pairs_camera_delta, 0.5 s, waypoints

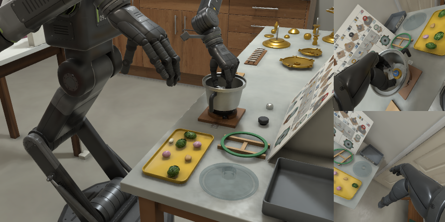R -36 -79 738, 3 89 46, 90 18 -40, 96, tips 15 -12 123, 21 106 124, 4 106 125, -13 107 122, -28 104 102. L 182 -82 1191, 3 89 45, -59 -35 73, 23, tips 15 -21 124, 15 -72 125, 6 -45 63, -10 -43 56, -22 -42 51. Base. Camera 584, -3 -89 -46

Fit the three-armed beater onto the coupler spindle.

R: position x=+0 y=+0 z=+0 | L: position x=+0 y=+11 z=+5 rotation rx=-0.1 ry=+0.0 rz=+0.0 grip=-15 thumb thumb_x=+1 thumb_y=-14 thumb_z=-3 index index_x=+2 index_y=+14 index_z=-3 middle middle_x=+0 middle_y=+0 middle_z=+0 ring ring_x=+0 ring_y=+1 ring_z=+0 little little_x=+1 little_y=+0 little_z=+0 | base forward=+0 left=+0 turn_left=+0.0
